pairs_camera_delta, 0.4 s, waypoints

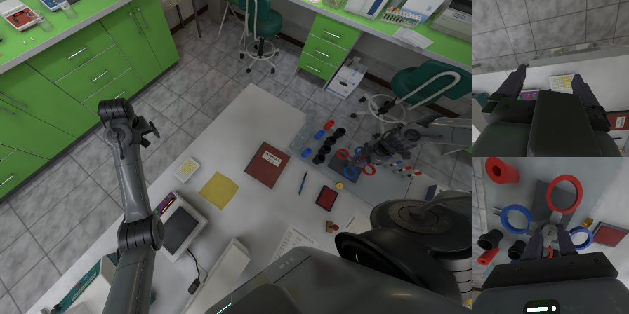R 582 16 746, 0 36 93, -14 92 -36, 31. L -379 -72 655, -16 29 94, 84 -46 29, 94. Camera 813, 0 -36 -93

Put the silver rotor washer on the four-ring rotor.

R: position x=+0 y=+1 z=+1 rotation rx=+0.1 ry=-0.3 rz=-0.4 grip=+14 | L: position x=+0 y=+0 z=+0
